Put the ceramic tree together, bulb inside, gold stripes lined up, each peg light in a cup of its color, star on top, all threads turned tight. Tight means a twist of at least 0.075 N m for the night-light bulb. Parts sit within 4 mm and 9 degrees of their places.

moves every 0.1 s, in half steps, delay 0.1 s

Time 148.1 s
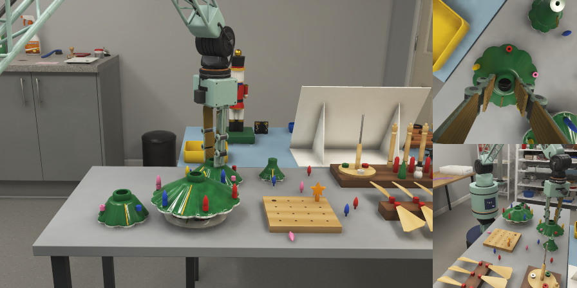C518 R501608561500600500552500415044e452448485

R501480498
R499456497500498500500
R496424488500496500500
R494408476500492500500
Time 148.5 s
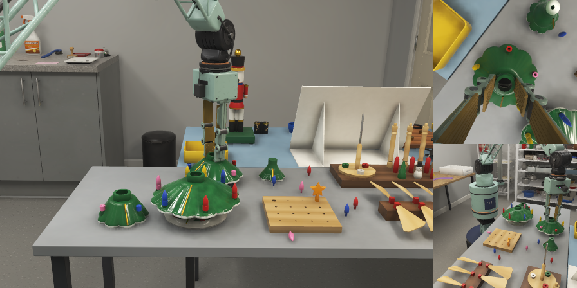C518 R501602560500600500553500415044e451445483

R491402458500484500500
R489412442500478500500
R485430423497472501500
R482444409497468503500
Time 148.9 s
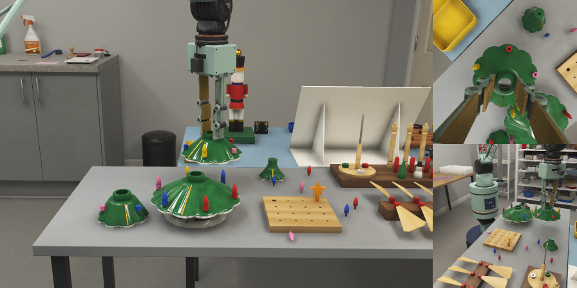C518 R498582549501600501565500424044e445431470

R482464400497466503500
R479478395497464503500
R479490395496462500500
R481496398496462500500
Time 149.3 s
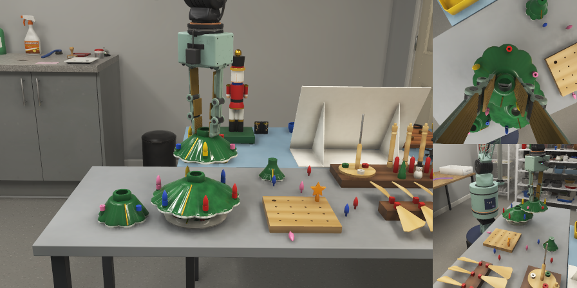C518 R494576527501600502583501444044e439418453

R482498409495468502500
R486500421495472502500
R487500437493476501500
R490500449496482500500
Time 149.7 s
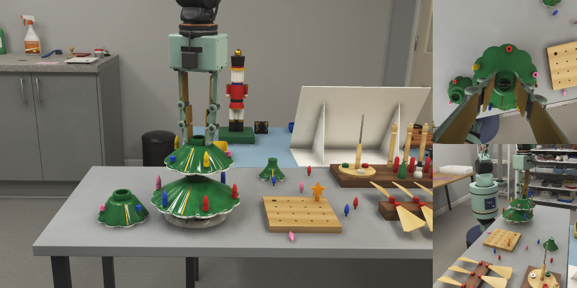C518 R490576508500600502594500466044e435411441

R494500467496488500500
R497498481497494501500
R499498493
hold
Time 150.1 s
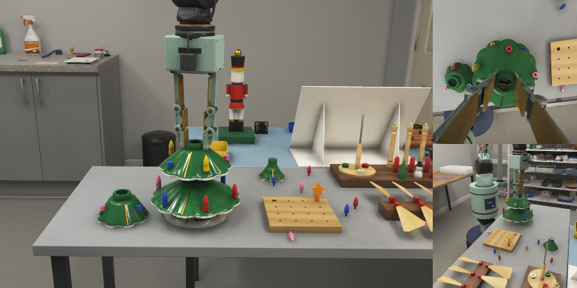C518 R489576502500600500596500474044e434409437

hold
hold
R500510500500498500500
R500522500
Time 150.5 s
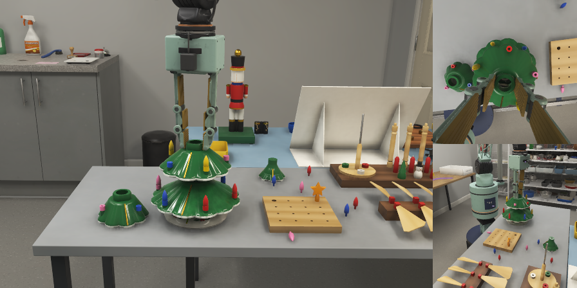C518 R489576502500600500596500474044e434409437

R500528500
R498522499
R500518500
R500514500
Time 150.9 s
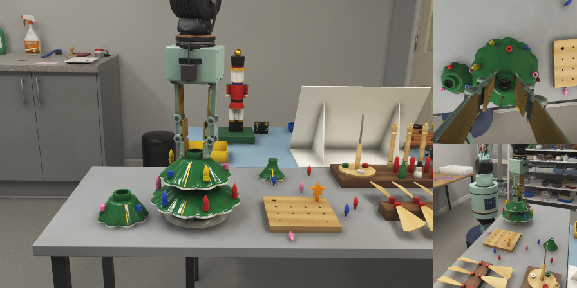C518 R489582502500600500597500474044e436411440

R500508500
hold
hold
R500502500500500500514
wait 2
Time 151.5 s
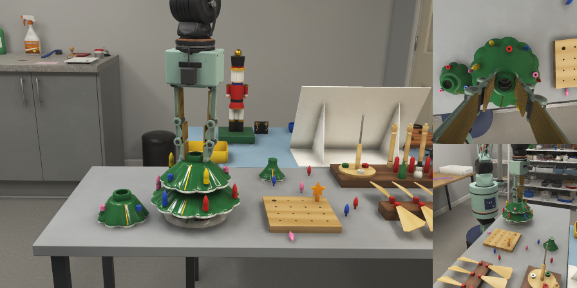C518 R489584502500600500597500474044e437412441

hold
hold
hold
R500496500
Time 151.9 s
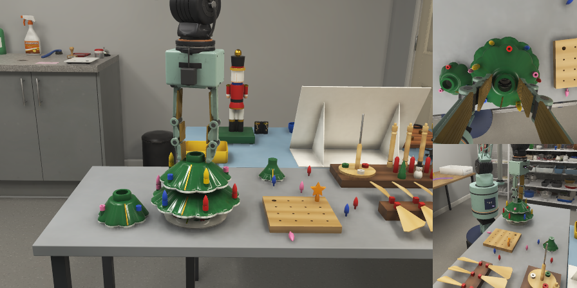C518 R489584502500600500597500474058e437412441

R500478500
R506462502500502500467
R536466517500512500500
R570486534500522500500
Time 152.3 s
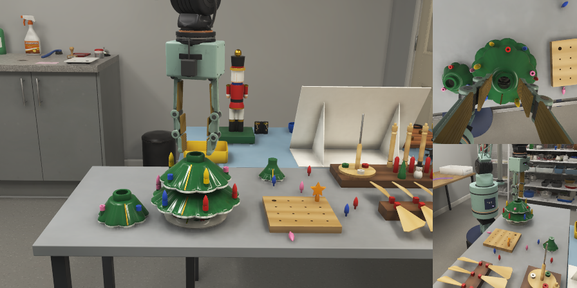C518 R490578502500600500596500473057e435410439

R590512544499528502500
R595530547500530500500
R597542547501530498500
R595542547501530498500
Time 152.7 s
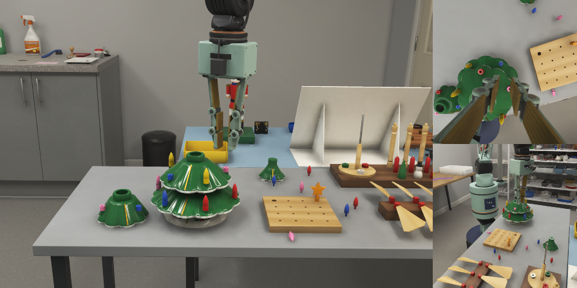C518 R510581512499600499588501453025e447418446

R597542547501530496500
R597544547502530494500
R597542547502530494500
R597544547502530494500
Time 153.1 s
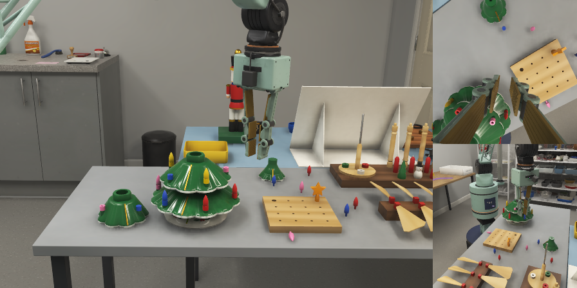C518 R531590522498600499575501434025e463432456

R598544546502530494500
R594542544504530495500
R584538542504526495500
R574534536502522494500
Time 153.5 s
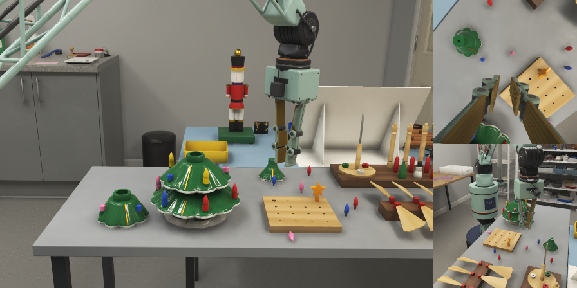C518 R551598532498600499558500419025e478449465

R561528531502518494500
R549522524504516495500
R533514515504510495500
R520510508501506496500
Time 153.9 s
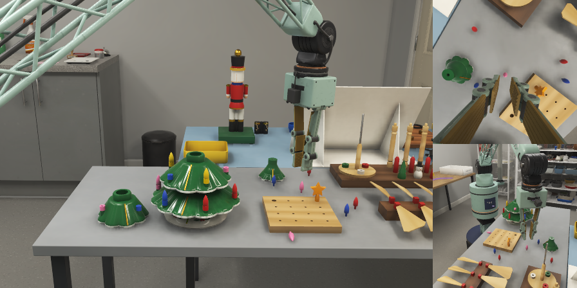C518 R564603538498600499547500412025e486462470

R509506504
hold
hold
hold
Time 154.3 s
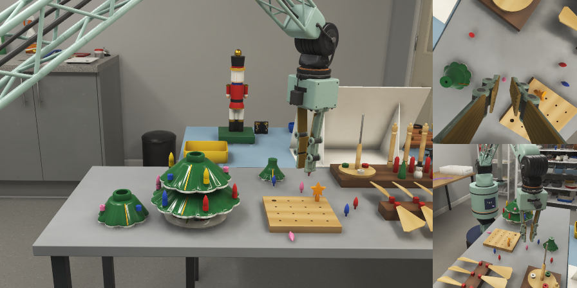C518 R565604539499600499545500411025e488464471

R499518502
R499536502
R499554502
R500556500
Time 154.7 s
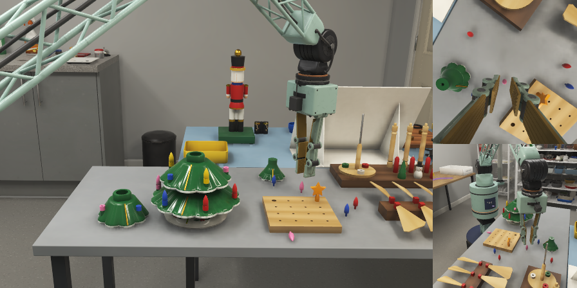C518 R565610539500600499545500411025e488466472

R500548500
R501532498
R500514500
R500506500
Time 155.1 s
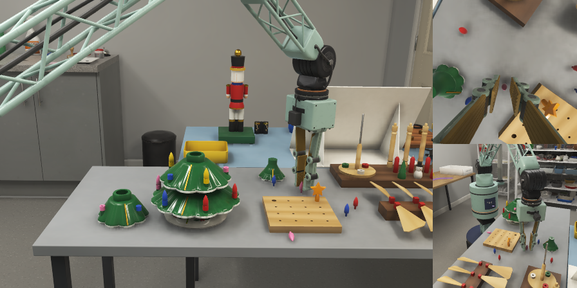C518 R565619539500600499545500411025e491471474

hold
R500500500501500498475
hold
hold
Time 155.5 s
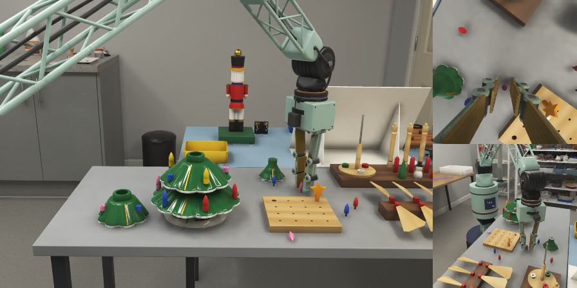C518 R565619539500600500545500411025e491471474

hold
hold
hold
hold
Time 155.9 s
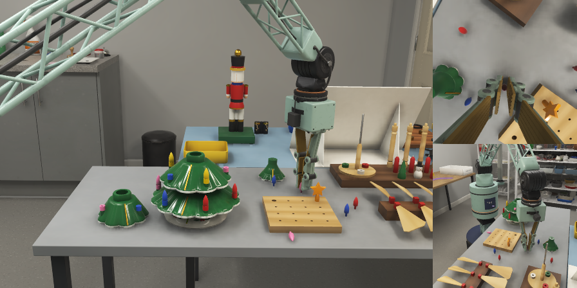C518 R565619539501600500545500411011e490470474

hold
R493482495
R485460490
R464442477
R443436464499500502500
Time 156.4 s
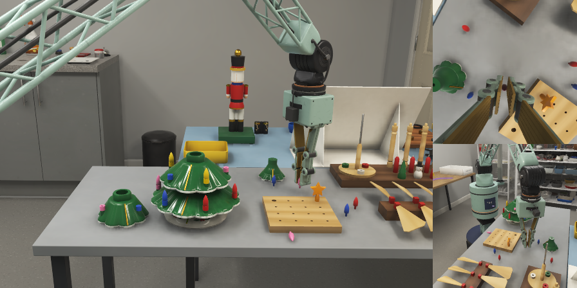C518 R563613538501600500545500411011e489466472

R430436455
R425440451
R421446449
R421446449
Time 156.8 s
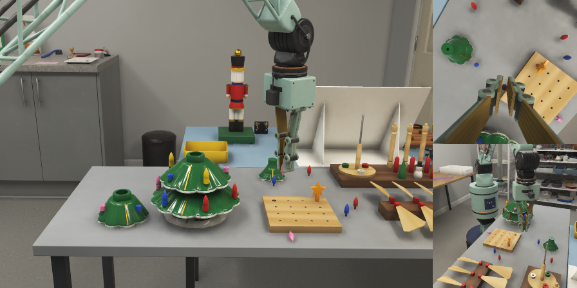C518 R547600528502600502545500411011e477447464

R421448449
R419450448
R420450451
R422450452
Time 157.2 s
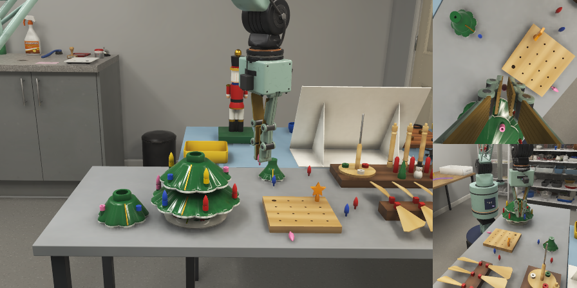C518 R530589516502600502545500411011e463431454

R432456456
R442462462
R452472470
R462476476
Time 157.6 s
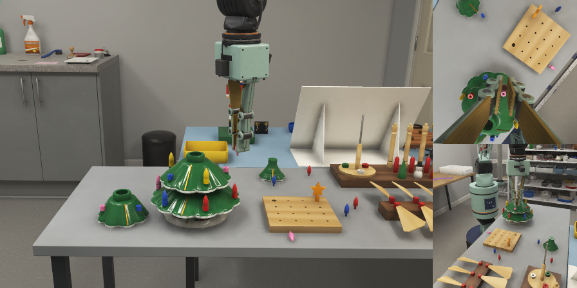C518 R515579507502600501545500411011e450419444

R475484486
R486492492
R494498498
hold
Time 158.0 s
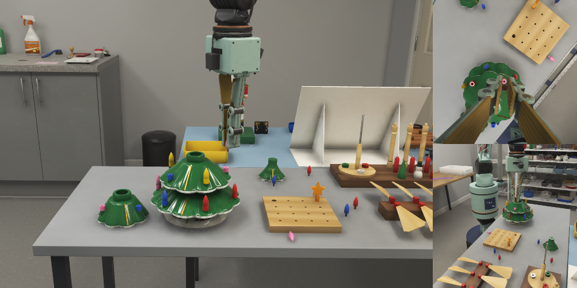C518 R510576504501600500545500411011e446415441

hold
hold
R498520499
R496538499
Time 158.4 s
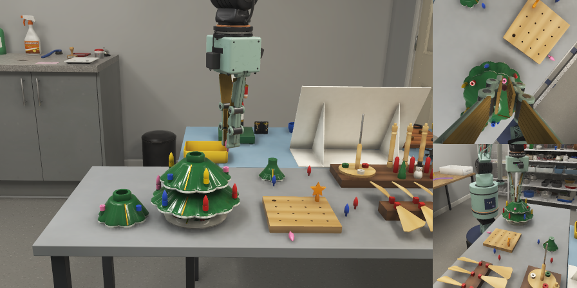C518 R510577504500600500545500411011e446415441

R496548499
R496544499
R500534500
R501522498500500500511
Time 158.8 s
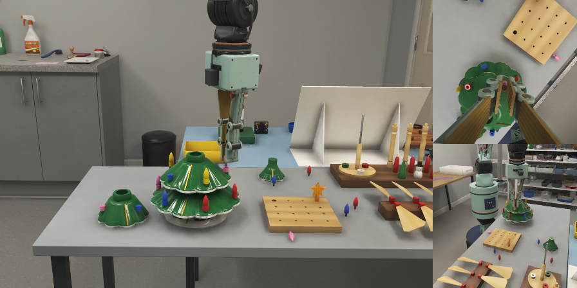C518 R509587504500600500545500411011e450419444

hold
R500502500
hold
hold
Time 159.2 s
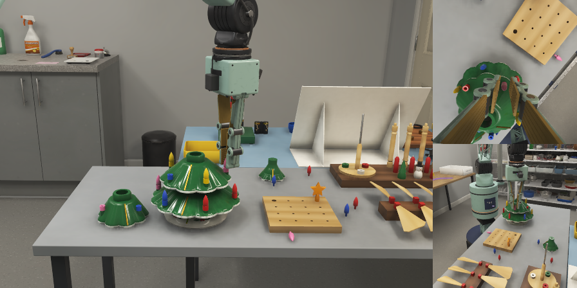C518 R510588503500600500545500411022e451420446

hold
R500478500
R506460500500500500503
R539462505
R578482510500500500500
